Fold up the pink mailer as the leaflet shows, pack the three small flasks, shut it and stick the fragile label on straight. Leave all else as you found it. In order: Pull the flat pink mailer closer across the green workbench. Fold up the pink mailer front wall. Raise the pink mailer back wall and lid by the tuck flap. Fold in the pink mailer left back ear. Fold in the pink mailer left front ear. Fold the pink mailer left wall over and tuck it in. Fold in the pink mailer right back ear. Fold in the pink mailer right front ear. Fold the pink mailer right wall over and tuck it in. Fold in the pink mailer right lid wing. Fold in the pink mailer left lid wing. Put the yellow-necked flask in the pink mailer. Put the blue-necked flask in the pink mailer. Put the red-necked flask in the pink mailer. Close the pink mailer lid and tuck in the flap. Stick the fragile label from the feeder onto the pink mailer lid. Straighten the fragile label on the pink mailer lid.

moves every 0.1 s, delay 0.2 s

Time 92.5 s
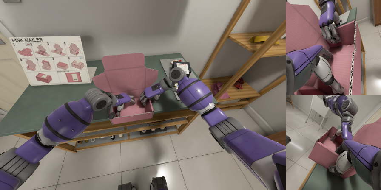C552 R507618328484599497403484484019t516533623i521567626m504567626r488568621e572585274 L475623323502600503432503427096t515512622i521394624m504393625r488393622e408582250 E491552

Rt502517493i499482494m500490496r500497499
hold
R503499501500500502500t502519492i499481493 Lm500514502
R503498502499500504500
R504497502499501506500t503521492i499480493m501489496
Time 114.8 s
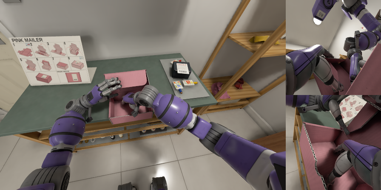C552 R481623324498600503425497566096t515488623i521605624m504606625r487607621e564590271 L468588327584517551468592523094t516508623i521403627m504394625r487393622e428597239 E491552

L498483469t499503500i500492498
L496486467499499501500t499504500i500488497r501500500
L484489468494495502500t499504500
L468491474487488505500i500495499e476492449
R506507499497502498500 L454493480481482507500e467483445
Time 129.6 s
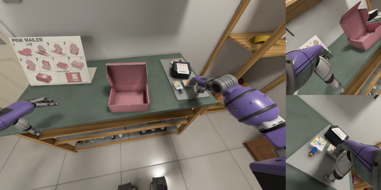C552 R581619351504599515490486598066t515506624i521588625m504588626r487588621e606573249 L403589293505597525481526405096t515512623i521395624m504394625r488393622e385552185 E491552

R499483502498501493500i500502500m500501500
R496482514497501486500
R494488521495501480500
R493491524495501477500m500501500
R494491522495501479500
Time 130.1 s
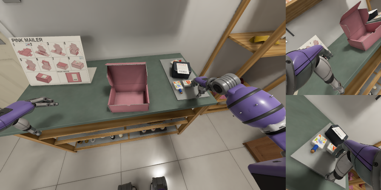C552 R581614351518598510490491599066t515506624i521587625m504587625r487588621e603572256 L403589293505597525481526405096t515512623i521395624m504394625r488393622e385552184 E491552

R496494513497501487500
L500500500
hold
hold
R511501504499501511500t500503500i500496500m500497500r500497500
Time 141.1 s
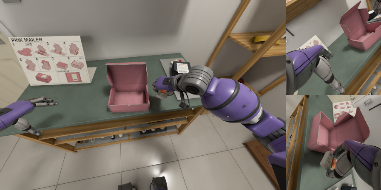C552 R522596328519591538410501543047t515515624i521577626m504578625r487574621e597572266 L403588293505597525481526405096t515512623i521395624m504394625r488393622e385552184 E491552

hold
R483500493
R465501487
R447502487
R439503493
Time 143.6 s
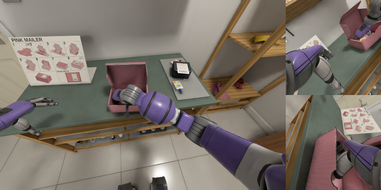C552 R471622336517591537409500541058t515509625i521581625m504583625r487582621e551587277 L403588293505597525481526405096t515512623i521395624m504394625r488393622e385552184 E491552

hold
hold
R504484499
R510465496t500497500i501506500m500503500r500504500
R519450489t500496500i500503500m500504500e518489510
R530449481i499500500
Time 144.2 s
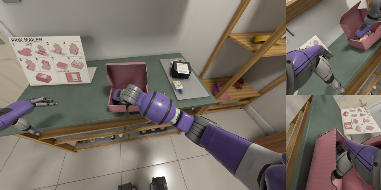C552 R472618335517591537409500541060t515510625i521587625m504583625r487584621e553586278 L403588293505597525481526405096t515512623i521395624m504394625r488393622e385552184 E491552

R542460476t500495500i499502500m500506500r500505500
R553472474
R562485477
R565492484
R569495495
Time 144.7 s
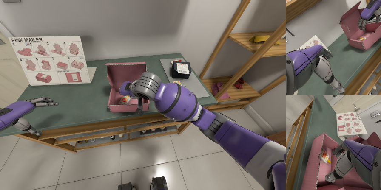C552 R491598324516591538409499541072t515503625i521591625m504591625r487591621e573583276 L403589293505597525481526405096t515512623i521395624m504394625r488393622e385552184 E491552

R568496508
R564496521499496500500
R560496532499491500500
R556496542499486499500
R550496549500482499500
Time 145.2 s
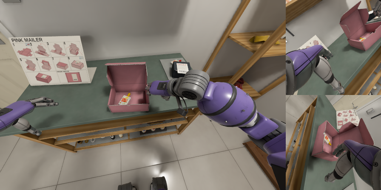C552 R524595327515591538407500537073t515503625i521591625m504591625r487591621e603567264 L403588293505597525481526405096t515512623i521395624m504394625r488393622e385552184 E491552

R548496553500479500500
R545497553500478501500
R543498552501478501500
R539502547501480500500
R528513535501485499500
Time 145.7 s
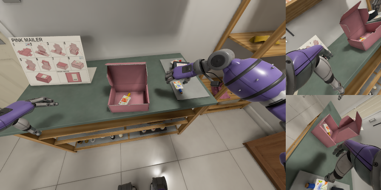C552 R549594352501592540400500504073t515503625i521591625m504592625r487591621e603558272 L403588293505597525481526405096t515512623i521395624m504394625r488393622e385552184 E491552

R515527518500492499500
R506527507500496499500
R503515501
hold
R500500500500501499500
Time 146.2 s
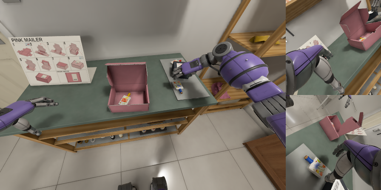C552 R559602364493591540401499485073t515503625i521591625m504592625r487591621e595560280 L403588293505597525481526405096t515512623i521395624m504394625r488393622e385552184 E491552

R500500500
R500501500i500498500m500499500r500498500
R501512500i500499500r500497500
R502526501t501504500i500496500m500498500r500495500
R502535500t500502500i500496500m500497500
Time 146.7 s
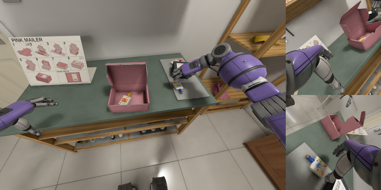C552 R560602364494591540401500485073t515503625i521590625m504591625r487590621e595560280 L403589293505597525481526405096t515512623i521395624m504394625r488393622e385552184 E491552

R501532500t500503500i500496500m500495500
R501528500t500500499i500499500m500499500
R500525500t500506500i500496500m500499500
R500517500t500502500i500499500m500498500
Rm500498500
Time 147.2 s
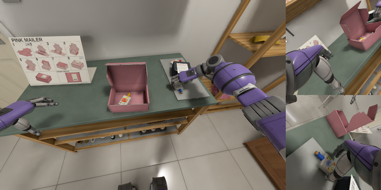C552 R560617365494591540401500485066t515506624i521586625m504587625r487586621e590565280 L403588293505597525481526405096t515512623i521395624m504394625r488393622e385552184 E491552

hold
Rt500501500i500499500m500499500r500499500
Rt500504500i500495500m500495500r500495500
Rr500495500
Rt500504500i500495500m500495500r500495500
Rt500504500i501495500m500495500r500495500
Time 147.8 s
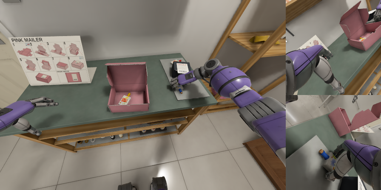C552 R560620365494591540401500485057t515510624i521583625m504583625r487583621e590566280 L403589293505597525481526405096t515512623i521395624m504394625r488393622e385552184 E491552

Rt500504500m500495500r500495500
Rt500504500i500495500m500501500r500495500
Rt500499500i500495500r500495500
Rr500495500
Rt500503500i500498500m500498500r500499500
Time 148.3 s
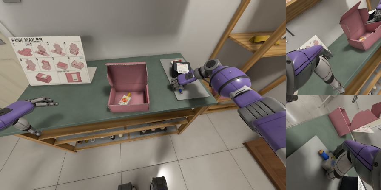C552 R560620365494591540401500485050t515514625i521579625m504580625r487576621e590566280 L403589293505597525481526405096t515512623i521395624m504394625r488393622e385552184 E491552

Rt500510499i500496500m500496500
Rt501515498i500493499m500495499
Rt501514498i500492499r501499500
Rt501514498i500490499m500494499r501497500
hold
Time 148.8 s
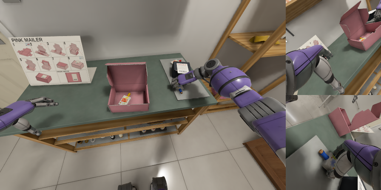C552 R560620365494591540401500485047t515516624i521578625m504578625r487574621e590566280 L403589293505597525481526405096t515512623i521395624m504394625r488393622e385552184 E491552

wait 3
R500489500
R500474500
R500458501
R499451499
R492449493500503500500e518483495
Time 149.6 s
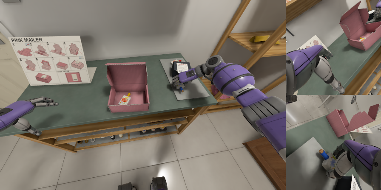C552 R560611364494591540401500485047t516516624i521578626m504578625r488573622e593563280 L403588293505597525481526405096t515512623i521395624m504394625r488393622e384552184 E491552

R483452484500506500500t499515498r500497499
R470471472500511500500
R459490462500515501500
R453502456499517501500
R451503455500517501500
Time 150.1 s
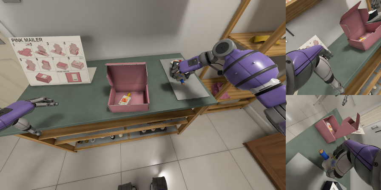C552 R550594354501591541400501500047t516515625i521577626m504578625r487573621e603559272 L403589293505597525481526405096t515512623i521395624m504394625r488393622e385552184 E491552

R451504455500517501500
R453504457500516501500
R458503461499514501500
R467502470499512501500
R481501482500507501500
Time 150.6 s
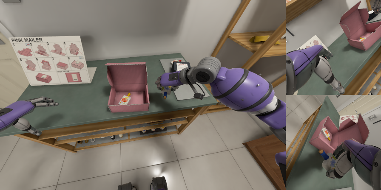C552 R526596333512591539404501528047t516515625i521577626m504578625r487573621e602565267 L403589293505597525481526405096t515512623i521395624m504394625r488393622e385552184 E491552

R493500493
hold
hold
hold
hold
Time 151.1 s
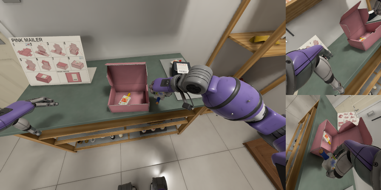C552 R521596328514591538406500534047t516515625i521577626m504578625r487573621e600569267 L403589293505597525481526405096t515512623i521395624m504394625r488393622e385552184 E491552

R485501494
R469502489
R453503488
R445504493
R443505507
R449509521
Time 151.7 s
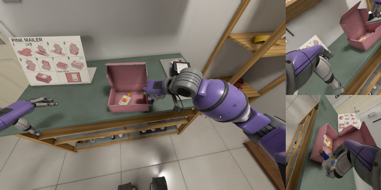C552 R508597325514591538406500534047t516515625i521577626m504578625r487573621e586577273 L403589293505597525481526405096t515512623i521395624m504394625r488393622e384552184 E491552

R466522529
R483536529
R499541524
R505537517
R506529510
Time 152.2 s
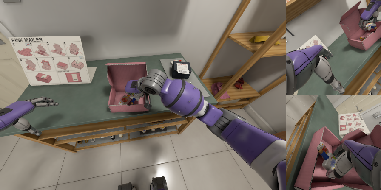C552 R489608336514591538406500535047t516515625i521577626m504578625r487573621e570582279 L403589293505597525481526405096t515512623i521395624m504394625r488393622e385552184 E491552

R504522504
R502518501
R501516501500501500500t499512498i500494499m500497499r500499500
R500510500t499504500i500498500m500499500
Rt500499500i500501500m500501500r500501500
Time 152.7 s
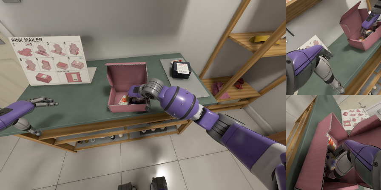C552 R491621340514591538406500534047t516515625i521577626m504578625r487573621e570584276 L403589293505597525481526405096t515512623i521395624m504394625r488393622e385552184 E491552

Rt500499500i500502500r500502500
Rt501499500i500503500m500502500r500503500
Rt500498500i500503500m500503500r500503500
Rt500496500i501506500m500504500r500507500
Ri501507500r500508500
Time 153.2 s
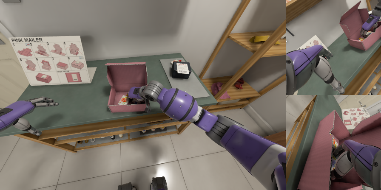C552 R491622340514591538406500535052t515512625i520578625m504580626r487575621e570584275 L403589293505597525481526405096t515512623i521395624m504394625r488393622e384552185 E491552

Rt500499500i501507500
Ri501506500
Ri501505500
hold
Ri501504500
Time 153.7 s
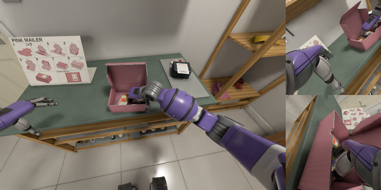C552 R491622340514591538406500535058t515510625i521583625m504583626r487583621e570584275 L403589293505597525481526405096t515512623i521395624m504394625r488393622e384552185 E491552

hold
hold
R500483498
R501464493t500497500i501506501m500503500r500504501
R503448482t500496500i500503501m500504500r500505501
R508448469t500497500i499500500r500503500
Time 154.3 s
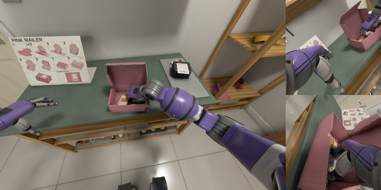C552 R491615338514591538406500535061t515510625i522588625m504584626r487584621e571583277 L403589293505597525481526405096t515512623i521395624m504394625r488393622e385552184 E491552

R524458462t500494500i499502500m500506500r500505500
R541473462
R556485476i500502500
R564491493
R567494509
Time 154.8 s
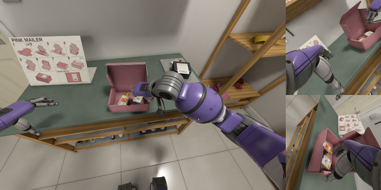C552 R506597323514591539406499535073t515503625i521591626m504591626r487591622e587578272 L403589293505597525481526405096t515512623i521395624m504394625r488393622e385552184 E491552

R566494518e554456476
R556492521
R546491518
R540490513
R542488511
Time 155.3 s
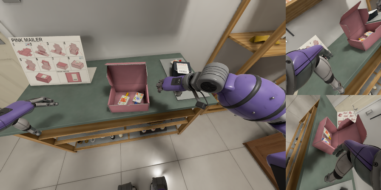C552 R535593329514591538406500535074t515502625i521591626m504591626r487591622e610559260 L403588293505597525481526405096t515512623i521395624m504394625r488393622e384552184 E491552

R543487509
R539489508
R525494505
hold
R501500500
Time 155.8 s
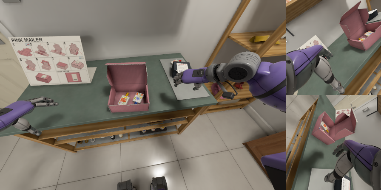C552 R555587333514591538406500535074t515502625i521591626m504591626r487591622e619543253 L403588293505597525481526405096t515512623i521395624m504394625r488393622e385552184 E491552

hold
R500500500
B500497503
B499493509
B499488517
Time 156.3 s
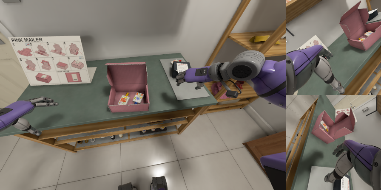C552 R555587333514591538406500535074t515502625i521591626m504591626r487591622e619542253 L403588293505597525481526405096t515512623i521395624m504394625r488393622e385552184 E491552

B499482524
B499477531
B498473536
B498470541
B498466546
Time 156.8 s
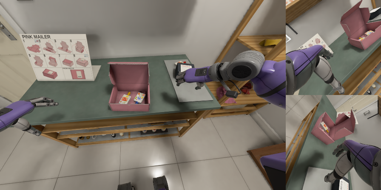C552 R555587333514591538406500535074t515502625i521591626m504591626r487591622e619543253 L403588293505597525481526405096t515512623i521395624m504394625r488393622e385552184 E491552

B498464549
B498462551
B498461552
B498461553
B498461552
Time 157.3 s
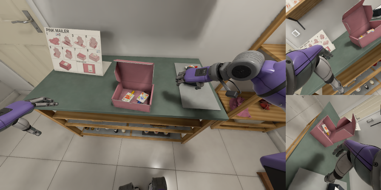C552 R555587333514591538406500535074t515502625i521591626m504591626r487591622e619543253 L403588293505597526481526405096t515512623i521395624m504394625r488393622e385552184 E491552

B498463550
B498465547
B498467545
B498470541
B499474536
